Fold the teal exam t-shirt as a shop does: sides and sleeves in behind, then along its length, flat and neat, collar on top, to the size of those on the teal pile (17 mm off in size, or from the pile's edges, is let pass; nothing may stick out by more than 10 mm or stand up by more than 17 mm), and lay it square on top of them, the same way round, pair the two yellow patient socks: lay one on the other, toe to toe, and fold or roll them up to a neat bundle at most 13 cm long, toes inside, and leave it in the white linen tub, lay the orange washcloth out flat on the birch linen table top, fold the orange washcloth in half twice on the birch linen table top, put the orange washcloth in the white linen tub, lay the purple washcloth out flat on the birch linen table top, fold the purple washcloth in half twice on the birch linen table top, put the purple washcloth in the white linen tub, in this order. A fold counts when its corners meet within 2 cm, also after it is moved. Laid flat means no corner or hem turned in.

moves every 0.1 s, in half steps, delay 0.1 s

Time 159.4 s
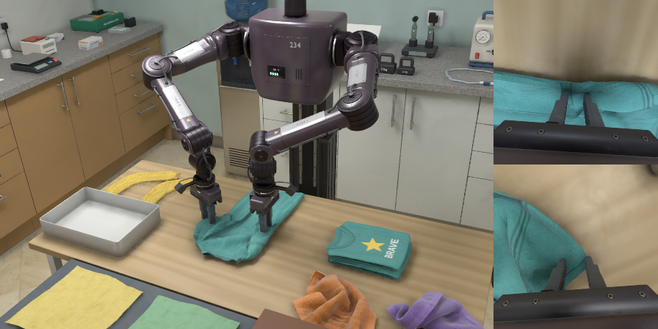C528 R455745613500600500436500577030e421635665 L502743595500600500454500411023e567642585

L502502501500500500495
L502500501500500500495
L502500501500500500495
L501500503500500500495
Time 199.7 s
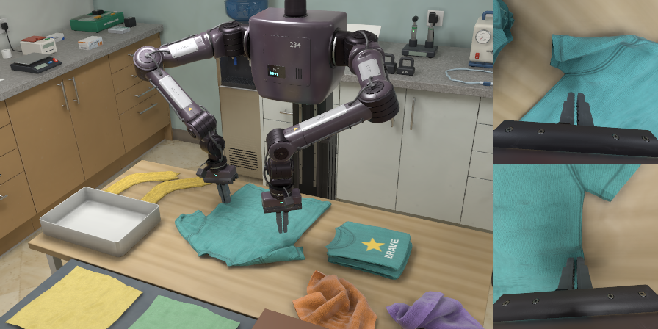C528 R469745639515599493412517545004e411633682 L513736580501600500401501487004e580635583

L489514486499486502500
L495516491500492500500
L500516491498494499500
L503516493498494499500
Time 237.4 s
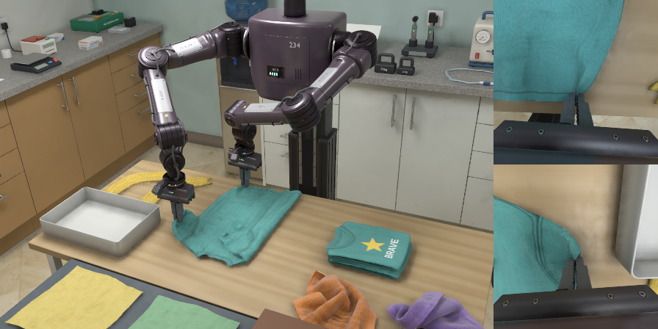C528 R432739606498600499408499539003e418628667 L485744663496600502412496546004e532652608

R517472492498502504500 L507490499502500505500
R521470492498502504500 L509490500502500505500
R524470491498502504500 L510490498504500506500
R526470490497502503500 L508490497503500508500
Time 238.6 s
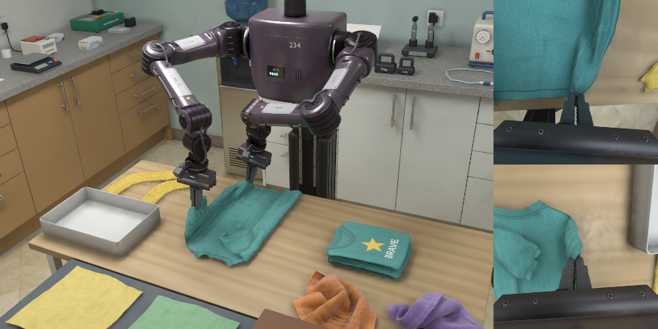C528 R449723597490599494411493544003e424622659 L490738661482598509413479545003e545650597

R544494480498502505500 L513496495503500508500
R544496480498502505500 L515498496505500509500
R543502482498502504500 L515500496503500508500
R543504482498502504500 L512500497504500506500
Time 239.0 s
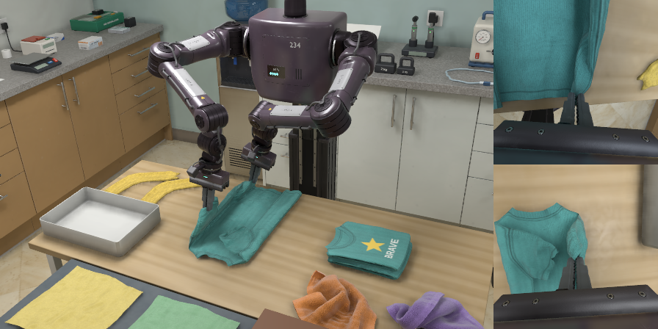C528 R459722592485599492412491546003e431622652 L492738659476596512415473545003e551650593

R541508481497504503500 L511500496504500506500
R538512484496504505500 L511502496504500506500
R535514485498502505500 L511504496503500508500
R532516486498502504500 L510504498503500508500
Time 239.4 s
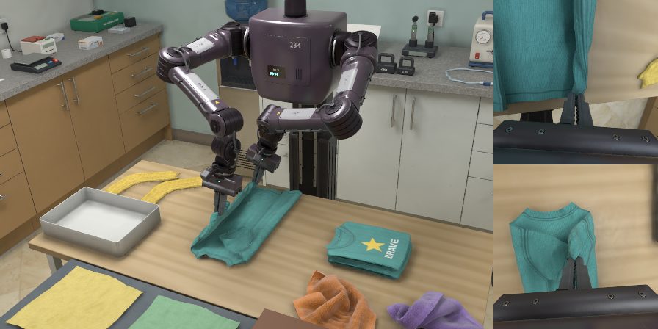C528 R467724588483598491413489548003e438624646 L495738658471595515416468544003e558650591

R529520489498502504500 L509504500504500506500
R526522490498502504500 L507504499504500506500
R522522490496502505500 L507506499504500506500
R520524494496502505500 L505506498503500508500
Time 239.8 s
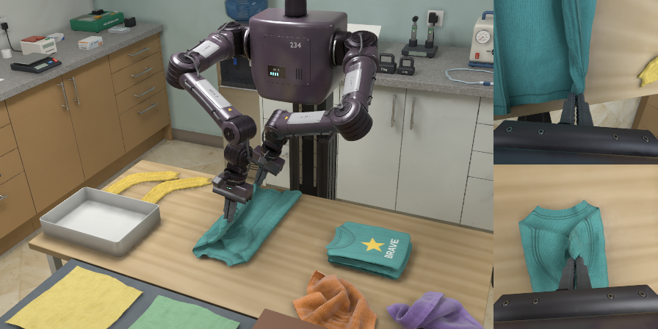C528 R474728585479597490414487550002e446628641 L497739657467593517418462543003e564651589

R518524495498502504500 L504506500
R513522495498502504500 L504506500502500505500
R510522498 L502506501502500505500
R507522499497502501500 L502506501502500505500
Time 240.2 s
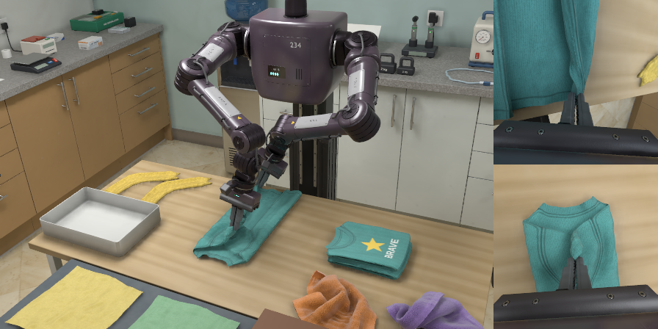C528 R478734583476597489415485551002e452632639 L498741657463591519420458542003e569651588

R506522501498504504500 L502506501502500505500
R502520501 L501506503503500503500
R504518502 L501504503503500503500
R502516501497500501500 L499504502
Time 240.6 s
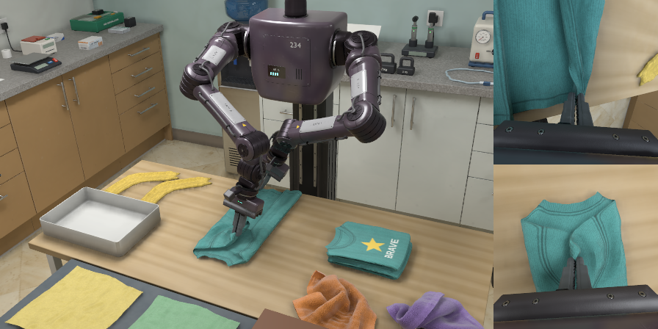C528 R479739582474596489417484553002e455635638 L498742657459589521421454541003e573652588

L499502502501500503500
hold
L501500503
hold
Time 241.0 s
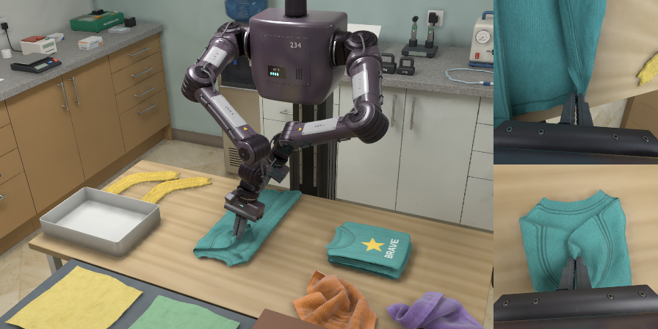C528 R479741582474596488417484553002e456636638 L498743657458588522422452541003e574653588

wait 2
R498500504 L498500504
hold
R498500504
hold
L499500502
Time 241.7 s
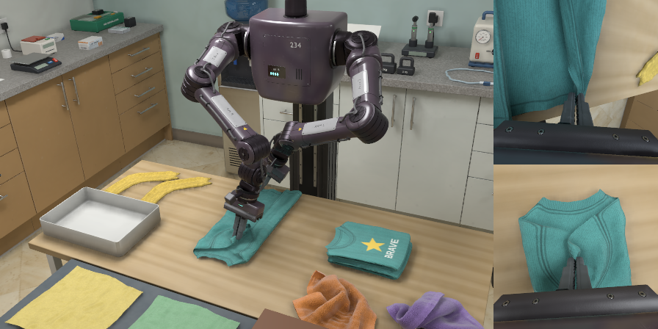C528 R479741582474596488417484553002e456636638 L498743657458588522422452541003e574653588

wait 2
R499498502500502500527 L499498502498500499523
L501498503499500497500
L501498503
R501496503501500503500 L499498502
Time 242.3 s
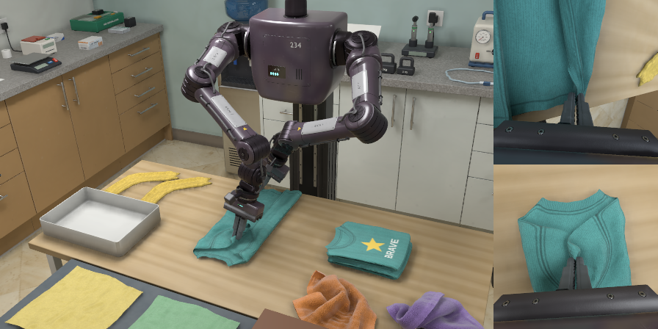C528 R479741582474596488417484554002e456637638 L498743657459588521422453541003e573653588

L499496502498500499500
R501496503 L501496503499500497500
R501496503499500497500 L502498501498500495500
L500498500496500494500
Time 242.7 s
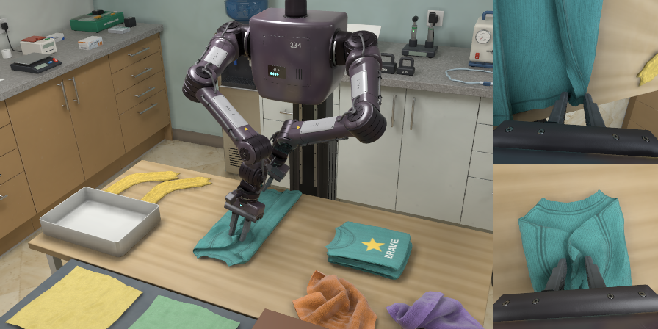C528 R479741582472595489417483554029e457636638 L498742657460589521421454541026e573652588

R504496500498498495500 L503498499495500491500
R510494498497496492500 L507498499492500488500
R512494499496496489500 L510498498493500486500
R514496497496498489500 L510498498493500486500
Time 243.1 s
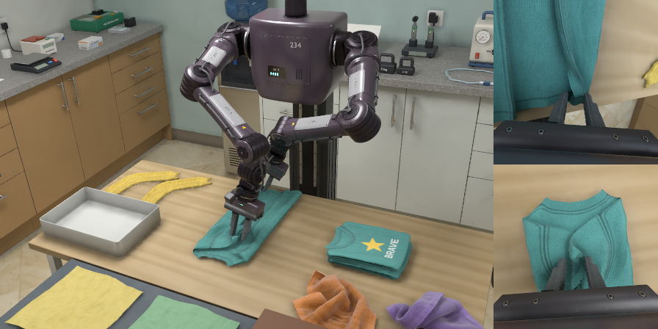C528 R480740581477596487416487553029e454636638 L499742656466592518418461543026e568652589

R515496496496498489500 L512498499493500486500
R517496496498496490500 L512498497493500486500
R517496496498496490500 L511498496493500486500
R515496496495496491500 L511500496493500486500
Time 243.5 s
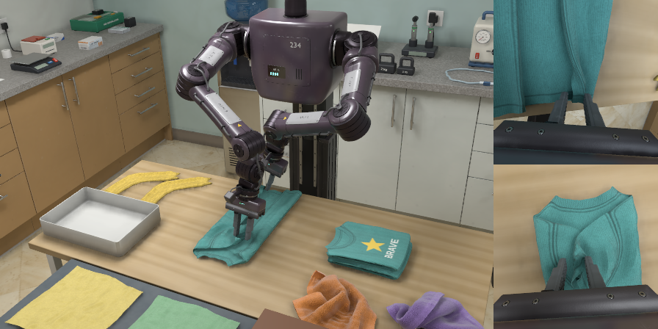C528 R483740580485598484414495551029e451636640 L501742655476596513415472544026e562651590

R515500496498496490500 L512502499491500485500
R514502497499496488500 L512502499491500485500
R515504496499496488500 L512504499491500485500
R515506496500496491500 L510506498491500485500
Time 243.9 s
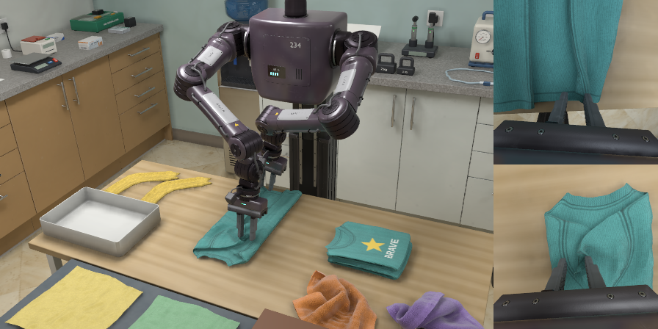C528 R487740579493598482413502548029e449636641 L504742654486599507412484546026e555651592

R515508496500498491500 L512506497492500483500
R514508497500496489500 L512506497492500483500e464494517
R510506498500496489500 L510504498491500485500e462490518
R507502499500496491500 L508502497491500485500e462484516
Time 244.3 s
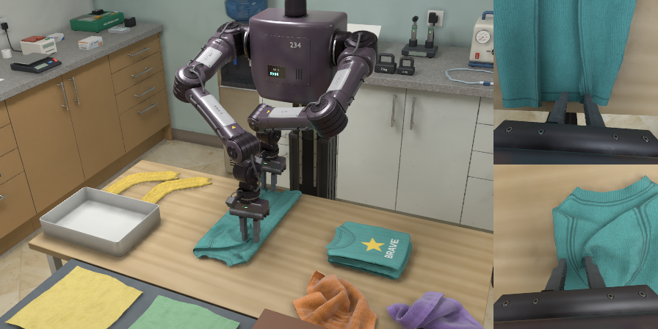C528 R490742578501598482412509546029e449638641 L506743653498600501411498546026e547650596

R505496502 L508496497e474480508
R503490503499500497500e498492499 L505490498e491478496
R504482502 L504484500e493476495
R502476501 L504476500500500500500e493472495
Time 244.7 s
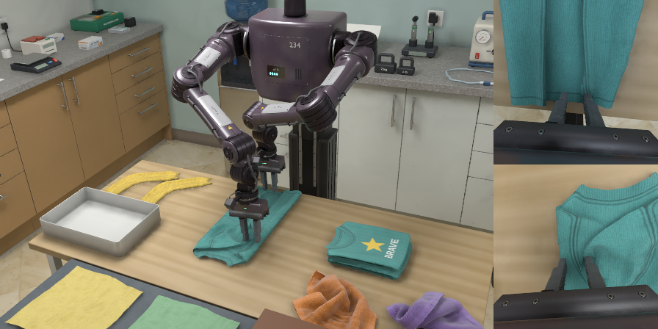C528 R491742578506598482411513544029e447638642 L507743652505600497411506546026e541646598

R500472504 L503470499e492462494
R498470504 L501470498e489454495
R501480503 L502480501e493468497
R501492503
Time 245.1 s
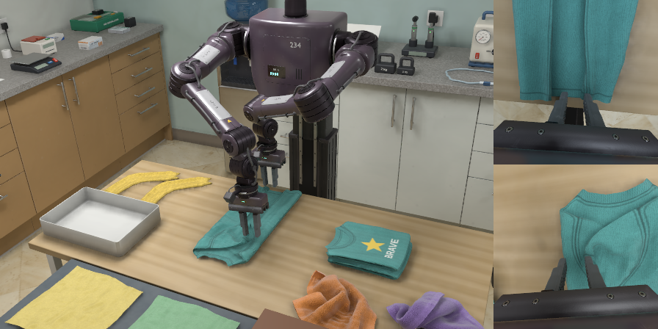C528 R491736578506598481412514545029e445634642 L507737651505600497411505546026e539638597

hold
hold
hold
hold
R492496508500506500500 L511494490500494500500
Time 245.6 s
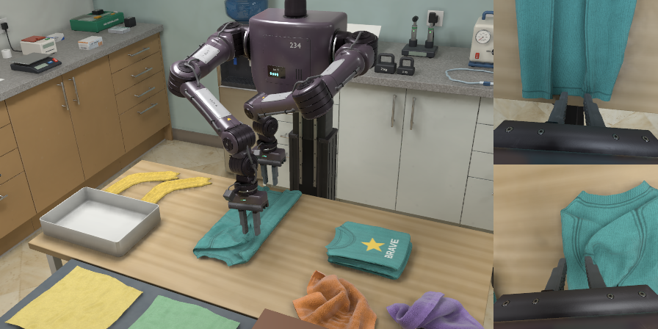C528 R491735578506598482412514545029e445634642 L508736652505600497411506546026e538637597

R481492514502510501500 L522488479500490500500
R473490517504514502500 L527486473501486503500
R472488518504516502500 L530484467501484503500
R468486519501518503500 L531482463499482502500
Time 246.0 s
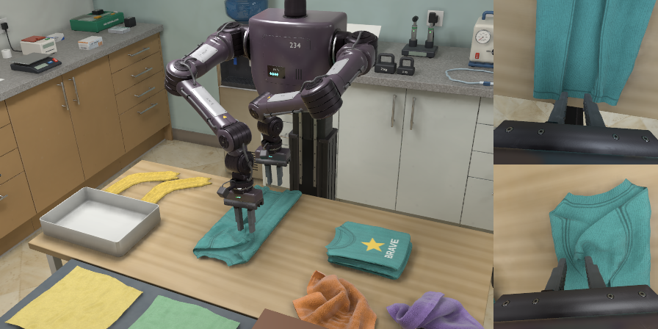C528 R486734580504598483416512552029e442633644 L512734647504600498408504538026e544635593

R466486518501520503500 L531482459499480502500
R463488519504522502500 L530482456501478503500
R463488521505522502500 L529482454501478503500
R462488516504524502500 L528484451499478502500
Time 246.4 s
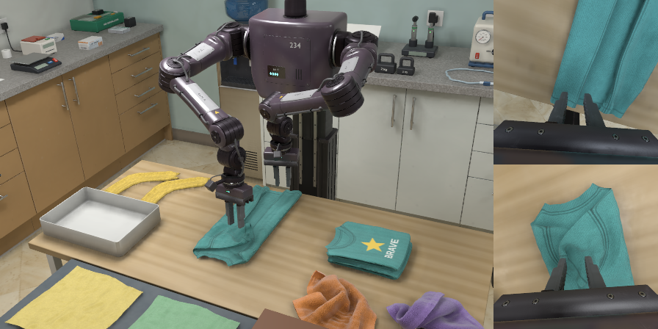C528 R478731584500599485425510565029e437632647 L519730637502600499403503524026e557632586

R463490514504524502500 L525484448499476502500
R463492514504526502500 L522486449501474503500
R465492511504526502500 L520488450501474503500
R466496509504528502500 L517492451500474500500
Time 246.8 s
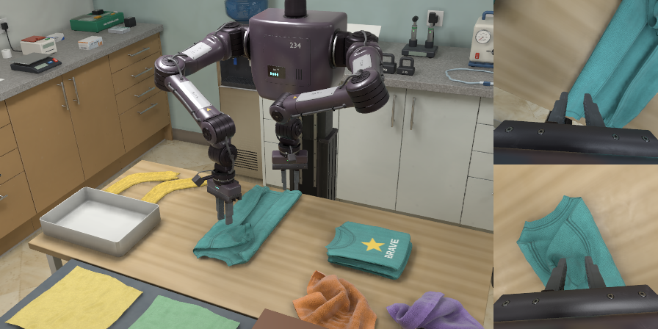C528 R470729587496599488439507579029e433631650 L524727625501600500400501505026e572628582

R467498505504530500500 L513494451500472500500e545488498
R470498504505532498500 L507496449499472502500e539486500
R471498501503532497500 L504496447500470500500
R471498501504532495500 L497496446500470500500
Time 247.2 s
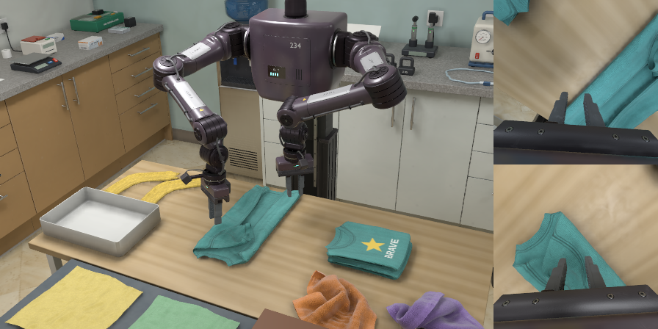C528 R463729588494600492459505591029e432632652 L526726613500600500401500483026e583625582

R472498499504534495500 L494496445500472500500
R473500497502532496500e503500497 L492496444500472500500
R476500496502530496500 L488496447498474499500
R476498496503528497500 L485496450498476499500
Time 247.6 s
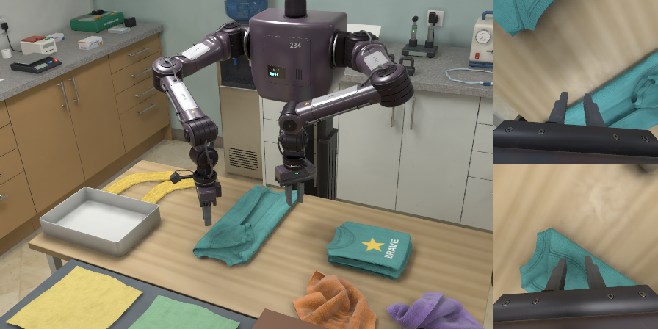C528 R456729586496600496482503598029e431633652 L524725601500600500407500462026e588624582

R480498496503526497500 L483498453500476500500
R484498493502524496500 L482498455500478500500
R485498494502524496500 L483498460500480500500
R487498494503520497500 L483498464499484502500
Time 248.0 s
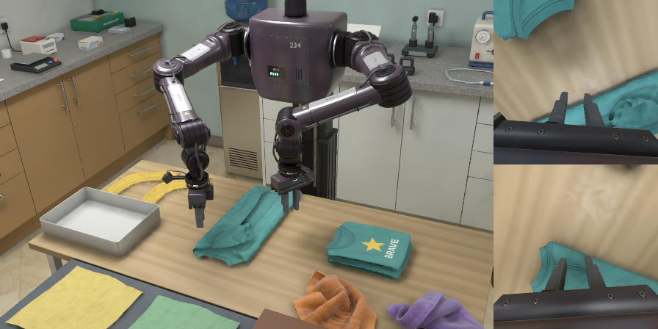C528 R452729585498600499503501600029e432634652 L521725590500600501416501446026e587624582

R490498493503516499500e516498488 L487498470499486502500
R495498496500510500500e512496488 L492498483498492499500
hold
hold
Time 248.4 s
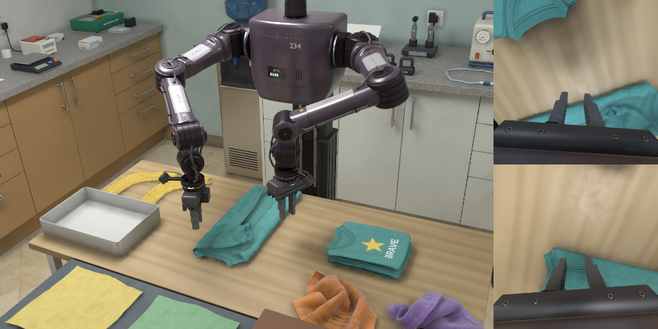C528 R450729583499600500513500599029e433633650 L518725584500600500420500440026e585625582

hold
R500498500500504500497 L485500489500494500500e478500499
R502500496500508500500 L467502475500490500500e461502498
R503502493500510500500 L455504467500486500500e451504503
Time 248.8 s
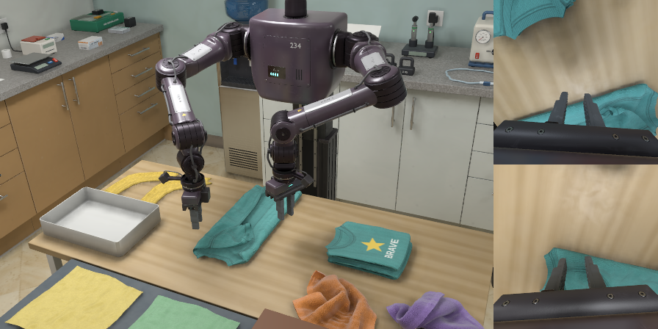C528 R450728583499600500515500599029e434633650 L516725582500600500422500437026e583625582

R503502493498510499500 L451506461500484500500
R504502491498512499500 L450508461499484502500
R504508495501514498500 L451512463499482502500
R506508492500514500500 L451510463499480502500
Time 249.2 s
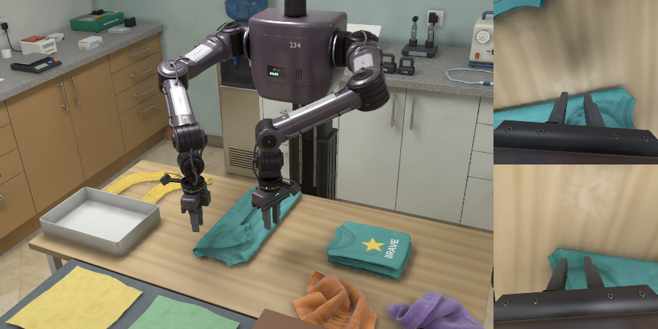C528 R451730580500600500524500597026e436634649 L505727574500600500430500428026e573627582

R504510491500514500500 L452514464500480500500
R503512493500516500500 L459518469500480500500
R504514495498516499500 L463520475497480501500
R504516495498512499500 L469520480497484501500
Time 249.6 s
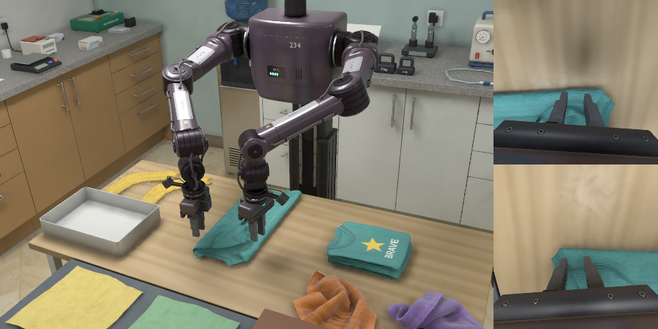C528 R451733578500600500535500594026e439636646 L494731566500600501442501418026e561631585

R502516495500510500500 L476522485500488500500
R503520497500508500500 L480524487500490500500
R503524499500508500500 L483526488499492502500
R503524499499506502500 L486526492497494501500
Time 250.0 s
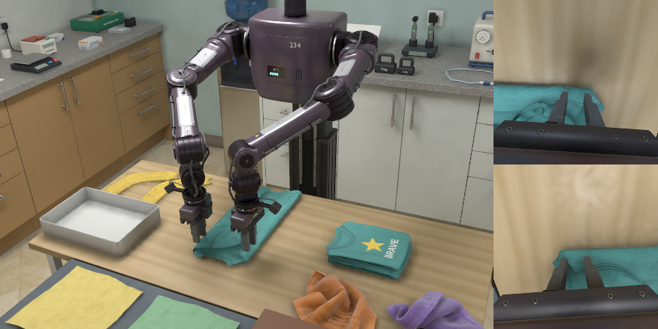C528 R452737576501600500542500591026e443639645 L489737562500600501450501413026e551635589

R503524499499506502500 L491528496498494499500
R502522501 L494524499500496500500
R501516503500504500500 L497518501500496500500
R503508503 L500510500
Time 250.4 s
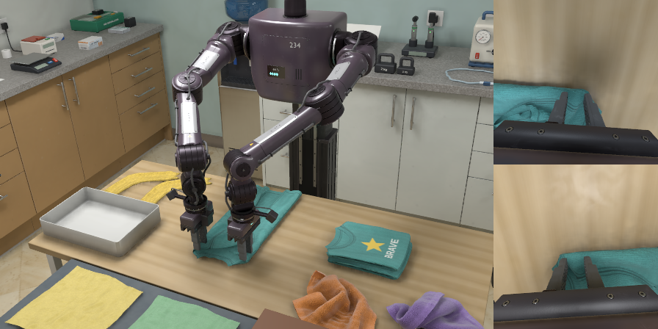C528 R452743575500600500545500589026e447643644 L486743560500600500453500411026e545640593

hold
L505498504
hold
hold
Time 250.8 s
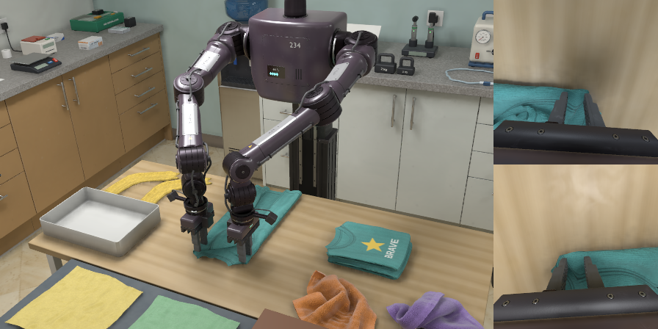C528 R452744575500600500546500589026e448644643 L486744560500600500454500411026e544641594

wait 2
R502498505 L505498504
L507496503
hold
L505498504
hold
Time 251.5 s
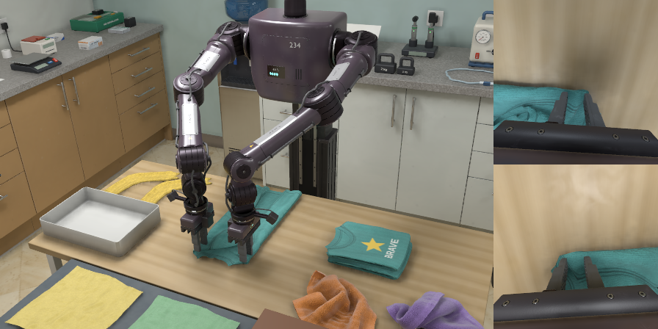C528 R452744575500600500546500589026e448644643 L486743560500600500454500411026e545641594

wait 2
R502498505
R502502505 L503502503
R502504505
R502504505
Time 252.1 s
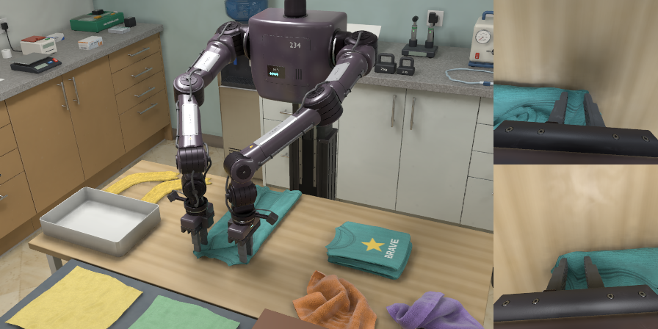C528 R452744575500600500546500589026e448644643 L486744560500600500454500411026e544641594

R502504505 L503500503
R502504505 L503502503
R502504505
L504500502
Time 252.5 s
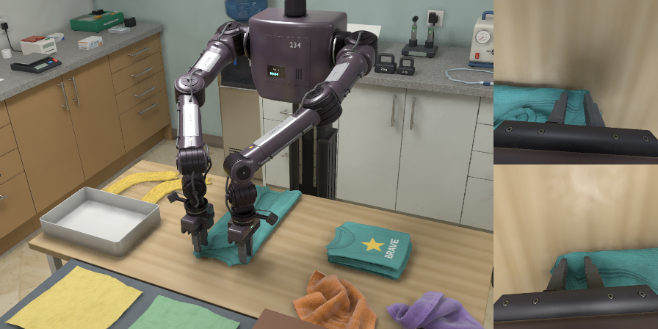C528 R452745575500600500546500589026e448644643 L486745560500600500454500411026e544642594

R502504505 L504502502
L503502503
R502506505 L503502503
hold
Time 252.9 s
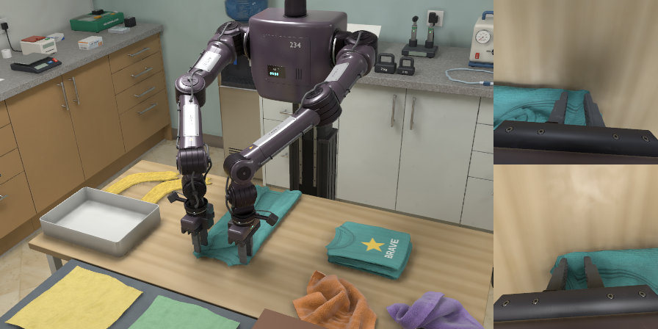C528 R452745575500600500546500589026e449644643 L486745560500600500454500411026e544642595

R502504505 L503502503
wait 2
R502504505500500500495 L505502504500500500495
R503506508
L506502507
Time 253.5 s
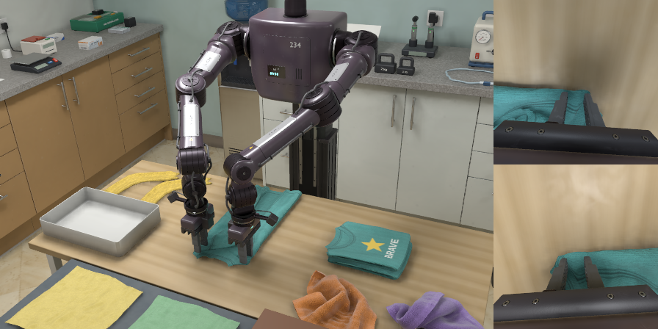C528 R452745575500600500546500589026e449645643 L486745560500600500454500411026e544642595

R504504511 L505502509
R504504511500500500495 L505502509
R504506511 L506502507500500500495
R502506510500500500495 L506504507
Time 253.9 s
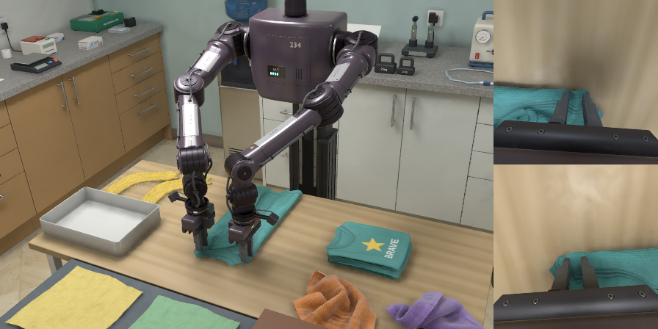C528 R452745576500600500546500589017e448644644 L487745561500600500454500411017e545642594

R504506511 L506504507500500500495
R504506511500500500496 L505502509
R504506511 L505504509500500500497
R504506511500500500497 L506504507
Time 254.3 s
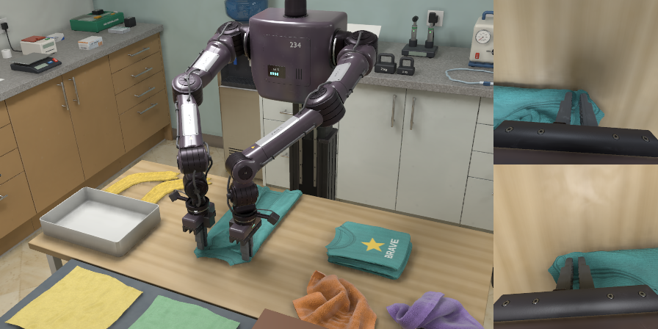C528 R453745577500600499546501589008e446644644 L487745562500600500454500411009e546642593

L506504507500500500497
L504504506
L503504503500500500497
hold
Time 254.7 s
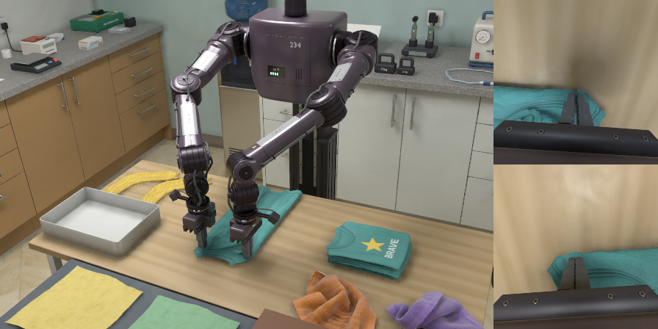C528 R453745577500600499546501589001e445644645 L487745563500600500454500411003e547642593

hold
R502508505 L503504503500500500504
hold
hold
hold
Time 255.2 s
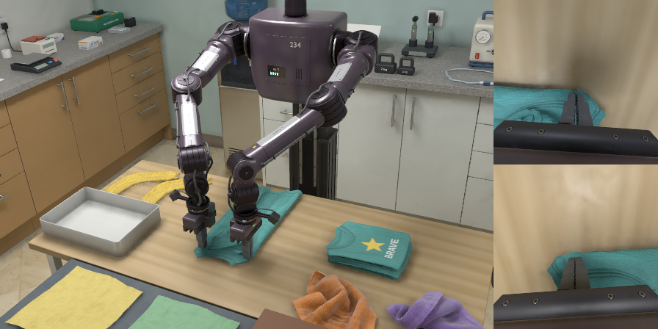C528 R453745577500600499546501589001e445644645 L488745563500600500454500411003e547642593

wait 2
R503502508500500500500 L505500504
R503496508497500501500 L504494506497500501500
R504492511497500503500 L506488507495500502500
R504486511497500503500 L505482509494500504500
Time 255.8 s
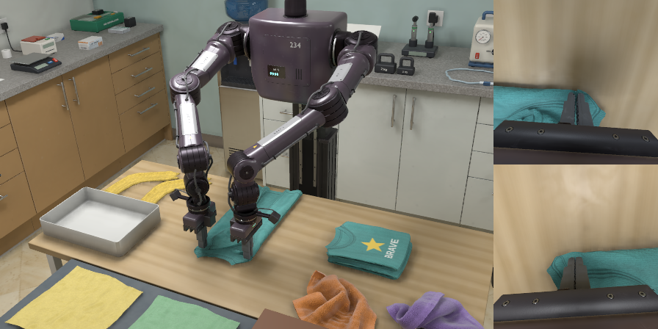C528 R453745578500600498546502589000e444644646 L488745563499600499454499411003e548641592

R506480511495498502500 L506480511494502504500
R505478513492498503500 L508478512492502503500
R506478516489500506500 L508476512489500504500
R508476517486502507500 L509476515486500507500
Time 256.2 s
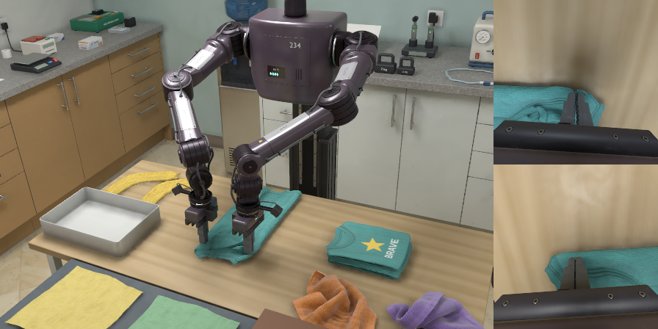C528 R454741580497600494545506589000e437642649 L489741564497600494454493412003e555638588

R510474517486500507500 L511474520485500509500
R513474521485500509500 L512474523485500509500
R514476523483500508500 L512476523485500509500
R513480525483500508500 L514480523483500508500
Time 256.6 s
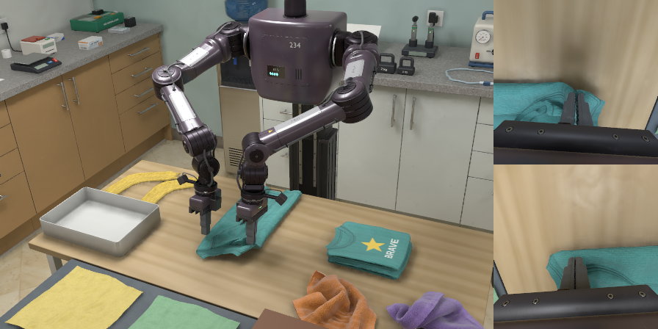C528 R456736583491598483545519587000e429640656 L490735568491598483455481413003e564635585

R511484524483500508500 L513484525483500508500
R513486525483500508500 L513486525483500510500
R512486527483500508500 L513488525483500510500
R513488525483500508500 L516488524483500508500
